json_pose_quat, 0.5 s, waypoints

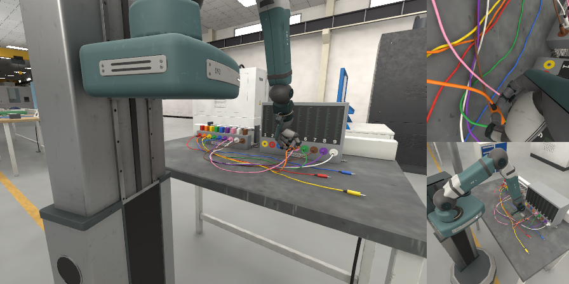R 300 494 76, 68 8 -73, -59 64 -49, 1, tips 17 35 106, 19 57 108, 7 45 62. Base. Camera 261 -334 260, -34 92 -20, 94 35 0
{"arm": {"position": [0.300, 0.494, 0.076], "rotation": [0.347, -0.405, 0.837, -0.122], "gripper": 0.001, "thumb": [0.017, 0.035, 0.106], "index": [0.019, 0.057, 0.108], "middle": [0.007, 0.045, 0.062]}, "base": [0.000, 0.000, 0.000]}

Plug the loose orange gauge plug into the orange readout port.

{"arm": {"position": [0.256, 0.534, 0.074], "rotation": [0.373, -0.547, 0.739, -0.124], "gripper": 0.000, "thumb": [0.019, 0.040, 0.104], "index": [0.020, 0.052, 0.105]}}
